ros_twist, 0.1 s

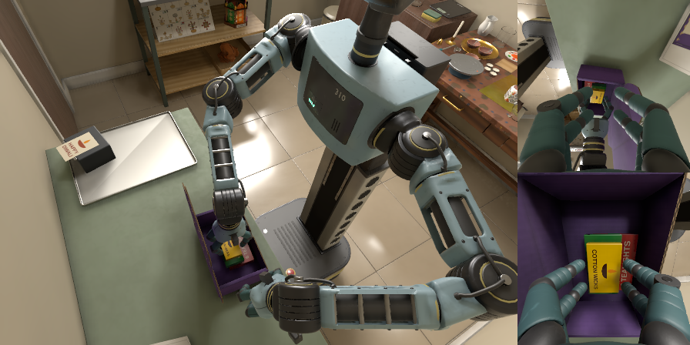R 440 94 867, 0 0 -100, -100 10 0, 50, tips 19 -33 131, 19 34 131, -19 34 131, -19 -33 131. L 456 281 1001, 3 -42 -91, 100 6 0, 28, tips 19 22 131, 19 -22 131, -19 -22 131, -19 22 131. Base. Camera 596 433 1723, -33 -49 -81, -87 48 7

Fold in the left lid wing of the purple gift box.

right_twist: {linear: {x: -0.106, y: -0.063, z: 0.176}, angular: {x: 0.00, y: 0.00, z: 0.00}}
right_gripper: {position: 0.041}
right_thumb: {thumb_x: 0.000, thumb_y: 0.033, thumb_z: 0.000}
right_index: {index_x: 0.000, index_y: -0.042, index_z: -0.005}
right_middle: {middle_x: 0.000, middle_y: -0.043, middle_z: -0.005}
right_ring: {ring_x: 0.000, ring_y: 0.053, ring_z: -0.005}
left_twist: {linear: {x: 0.000, y: 0.000, z: 0.000}, angular: {x: 0.00, y: 0.00, z: 0.00}}
left_gripper: {position: 0.029}
left_thumb: {thumb_x: 0.000, thumb_y: 0.000, thumb_z: 0.000}
left_index: {index_x: 0.000, index_y: 0.000, index_z: 0.000}
left_middle: {middle_x: 0.000, middle_y: 0.000, middle_z: 0.000}
left_ring: {ring_x: 0.000, ring_y: 0.000, ring_z: 0.000}
cmd_vel: {linear: {x: 0.000, y: 0.000}, angular: {z: 0.00}}
